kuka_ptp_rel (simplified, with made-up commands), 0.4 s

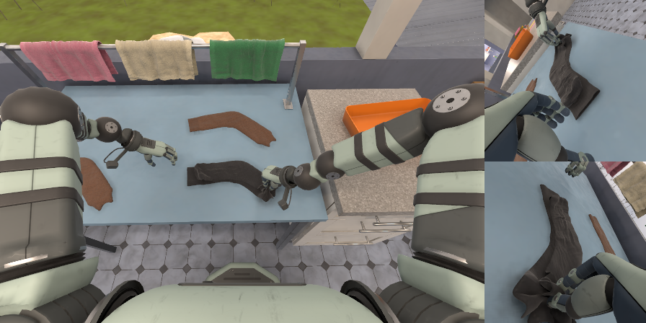R joints 111 25 26 119 0 24 -64, 432 -91 838, -1 0 -100, 71 71 -1, 2, tips 13 29 105, 18 43 106, 5 44 105, -11 41 103. L joints 108 15 -28 73 -68 -25 -70, 502 277 877, 1 0 -100, -13 99 0, 56, tips 12 -5 105, 18 -74 105, 3 -74 105, -10 -74 102. Torso joints 759. Base. Head 0 57. Camera 125 0 1478, 54 0 -84, 0 -100 0

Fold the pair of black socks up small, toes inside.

R: PTP_REL {A1 3.73, A2 -2.22, A3 1.97, A4 -1.39, A5 2.17, A6 -5.38, A7 1.88}
R: GRIP(0.0)
